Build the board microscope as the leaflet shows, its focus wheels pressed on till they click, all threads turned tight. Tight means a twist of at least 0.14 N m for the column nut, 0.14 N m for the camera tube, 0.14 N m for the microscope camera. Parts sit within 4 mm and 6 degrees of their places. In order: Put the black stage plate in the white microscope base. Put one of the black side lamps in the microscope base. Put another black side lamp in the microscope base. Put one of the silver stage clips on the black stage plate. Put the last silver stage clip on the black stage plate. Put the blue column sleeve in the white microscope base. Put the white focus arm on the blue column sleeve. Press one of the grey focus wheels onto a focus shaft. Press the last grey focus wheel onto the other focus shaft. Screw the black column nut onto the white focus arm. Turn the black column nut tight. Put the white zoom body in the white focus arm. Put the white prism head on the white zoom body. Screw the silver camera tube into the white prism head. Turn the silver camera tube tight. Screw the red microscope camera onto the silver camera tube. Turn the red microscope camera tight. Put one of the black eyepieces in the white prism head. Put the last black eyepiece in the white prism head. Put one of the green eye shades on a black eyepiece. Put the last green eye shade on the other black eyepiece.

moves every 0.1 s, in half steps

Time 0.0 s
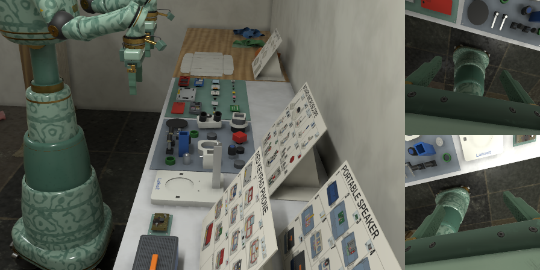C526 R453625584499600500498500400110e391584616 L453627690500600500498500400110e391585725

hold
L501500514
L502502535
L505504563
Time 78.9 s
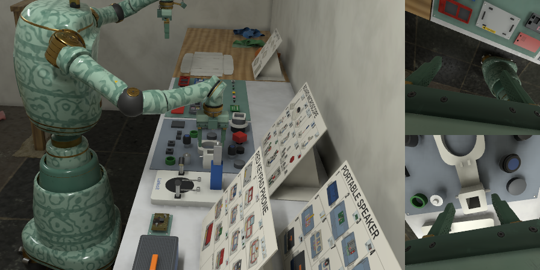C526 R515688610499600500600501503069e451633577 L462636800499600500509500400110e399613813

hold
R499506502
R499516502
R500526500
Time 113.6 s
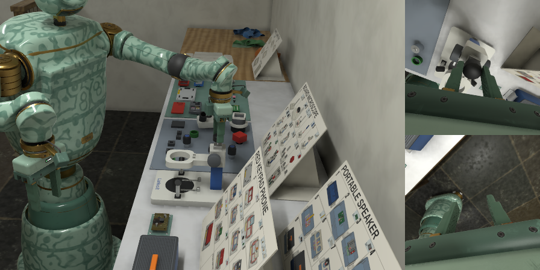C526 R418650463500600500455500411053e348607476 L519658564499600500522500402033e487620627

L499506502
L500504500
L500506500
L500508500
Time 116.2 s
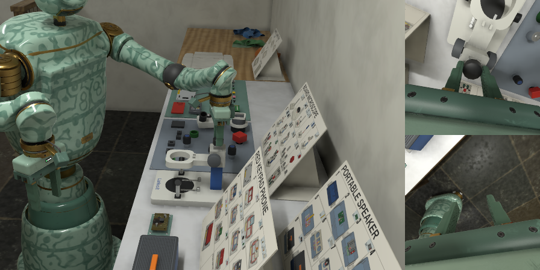C526 R418650463500600500455500411053e348607476 L519661564500600500499500600033e483628623

L500500500500614500500
L500500500500614500500
L500500500500614500500e502498501
L500500500500614500500
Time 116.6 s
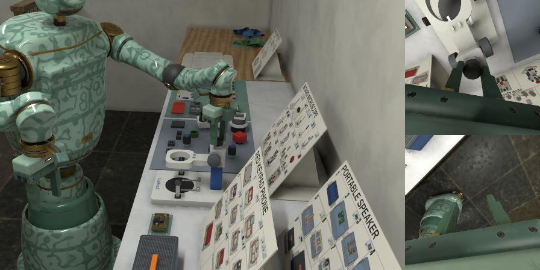C526 R418650463500600500455500411053e348607476 L519661564499600500574501567033e483627623

L500500500500610500500
L500500500500588500500
L500500500500562500500
L500500500500532500500
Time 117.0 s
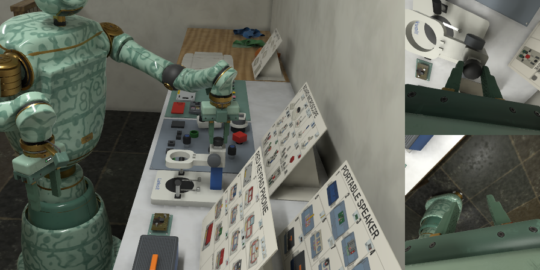C526 R418650463500600500455500411053e348607476 L519661564499600500600501507033e483628622

hold
hold
L500500500500500500510
L500500500500500500509
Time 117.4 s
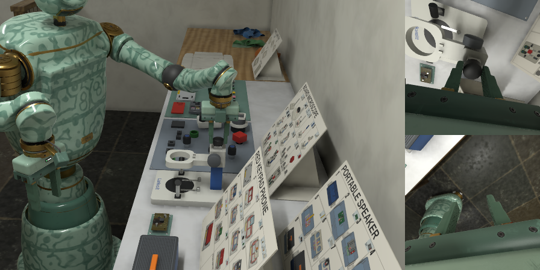C526 R418650463500600500455500411053e348607476 L519661564499600500600501502043e483628622

hold
L499498502
L499496502500490500500
L499498502500452500500
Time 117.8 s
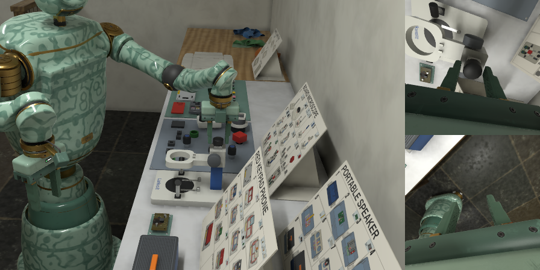C526 R418650463500600500455500411053e348607476 L519661564499600500600501505042e483628622

L499498502498410499500
L500498500498390499500
L500500500500386500500
L499500502500386500500
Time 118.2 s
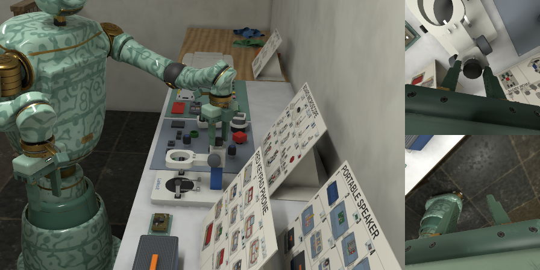C526 R418650463500600500455500411053e348607476 L519661564500600500570500572042e484626624

L499498502500386500500
L499498502500386500500
L499498502500386500500
L500498500498386499500
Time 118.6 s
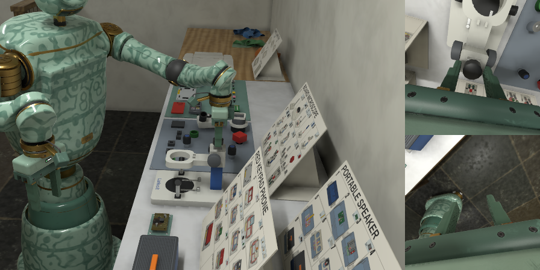C526 R418650463500600500455500411053e348607476 L519661564500600500502500600042e486624626

L500498500498386499500
L499500502499388502500
L499498502499388502500
L499498502500386500500
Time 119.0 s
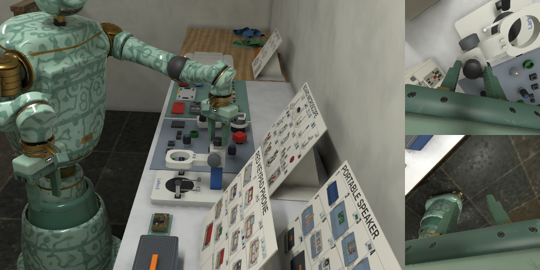C526 R418650463500600500455500411053e348607476 L519661564500600500419500559042e487621627

L499498502500386500500
L500498500500386500500
L500500500500386500500
L499498502499386502500
